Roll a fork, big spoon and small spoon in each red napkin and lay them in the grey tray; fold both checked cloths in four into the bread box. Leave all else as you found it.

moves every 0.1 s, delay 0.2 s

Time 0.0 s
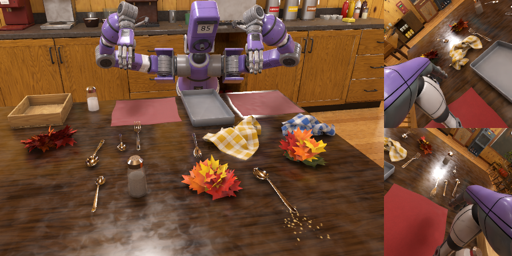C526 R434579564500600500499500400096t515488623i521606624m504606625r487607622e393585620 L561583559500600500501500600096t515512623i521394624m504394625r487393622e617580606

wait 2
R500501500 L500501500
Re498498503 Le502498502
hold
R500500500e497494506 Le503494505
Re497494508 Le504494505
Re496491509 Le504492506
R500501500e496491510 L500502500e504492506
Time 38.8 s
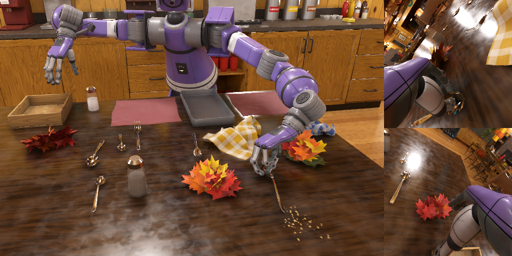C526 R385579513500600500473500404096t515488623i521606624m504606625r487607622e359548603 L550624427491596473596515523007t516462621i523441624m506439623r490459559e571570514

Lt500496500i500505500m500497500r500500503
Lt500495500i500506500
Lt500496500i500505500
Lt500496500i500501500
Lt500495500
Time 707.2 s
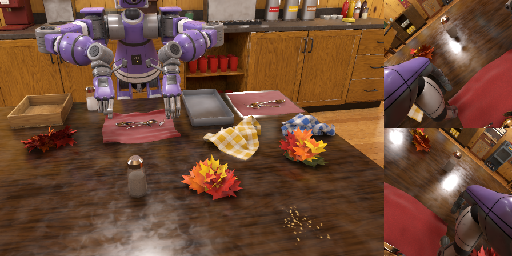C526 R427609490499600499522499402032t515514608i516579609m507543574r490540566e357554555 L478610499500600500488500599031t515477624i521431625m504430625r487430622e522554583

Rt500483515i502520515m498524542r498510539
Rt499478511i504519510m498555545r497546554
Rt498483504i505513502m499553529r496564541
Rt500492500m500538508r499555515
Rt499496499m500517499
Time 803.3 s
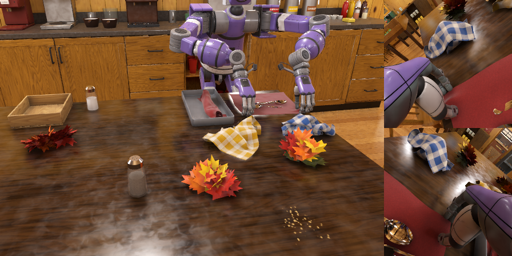C526 R557626541500600499522499402031t515524624i521570625m504570625r488570622e486563600 L615625547500600499488501599031t515476625i521430625m504430626r487430622e655552629

hold
R500503500t499499501
L500504500
R500504500
Rt500502500i500498500m500499500r500495500 Lt500497500i500501500m500501500r500505500
Rt501508498i500495499m500497499r500493500 Lt501492498i500504499m500503499r500506500
Rt501513497i500493498m500496499 Lt501487497i500507499m500504499
R499504499t501510498i500495499 Lt501488497m500504499
Rt501511498i500495499m500497500 L500504500t501486496i500507498m500504499r500501500
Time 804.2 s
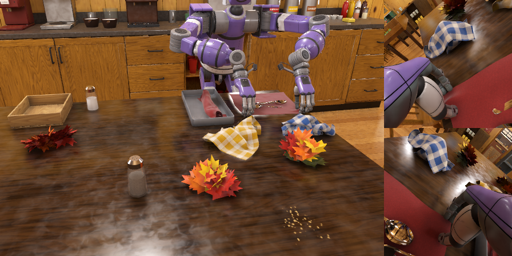C526 R557626541500600499522499402028t515526624i521568625m504569625r488566622e486563600 L615626547500600500488500599028t515474624i521432625m504431625r487433622e655552629

Rt501508498i500495499m500497500r500498500 Lt501490497i500507498m500504499r500502500
R499503500t500505499 L500504501t500496499i500504499r500503500
Rt500499500i500499500r500497500 Lt500503502i500500501
R500503500t499495502i500501501m500500501r500497500 L500504501t499506503i500498502m500500501r500502500
R500504500t499494502i500502501 Lt499507503i500497502r500502500
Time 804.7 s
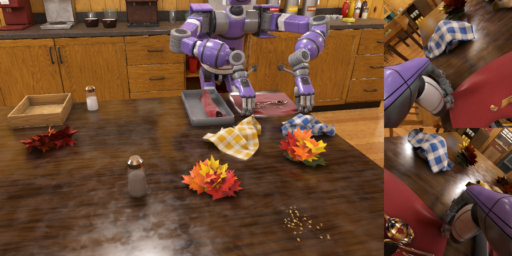C526 R557626541500600499522499402007t516540621i521560623m504563624r488563622e486563600 L615626547500600499488501599004t516457620i521441623m504436624r487437622e655553629

Rt499494502i500503501m500501501 L500505501m500500501r500502500
Rm500501501r500499500 Lr500503500
Ri500502501 Lt500505502r500501500
Rt500493502i500503501m500502501r500502500 Lt500507502i500496501m500499501r500498500
Rt499493502m500501501r500505500 Lm500500501r500496500
Rt499492503i500503502m500501502 Lt499508502r500496500
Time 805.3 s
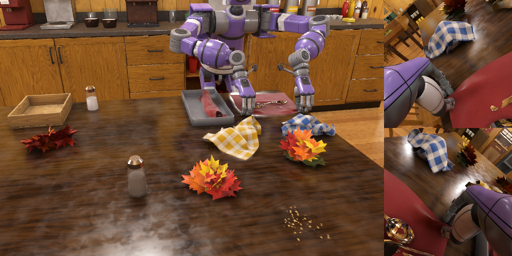C526 R557626540500600499522499402009t516537622i521561624m504562624r488559622e486563600 L615626547500600499488501599008t516462622i521441624m504437624r487441622e655553629

R499504500t500495502i500503501m500502501r500499500 L500505501t500505502m500499501r500501500
Rt501504499i500497499m500499500r500496500 Lt500498500i500501500m500501500r500504500
Rt501513496i500492498m500496499r500494500 Lt501492498i500505499m500502499
Rt501513496i500491498 Lt501489496i500507498m500503499
Rt501514495i500492498m500496499r500498500 Lt501486495i500509497m500504498r500501500
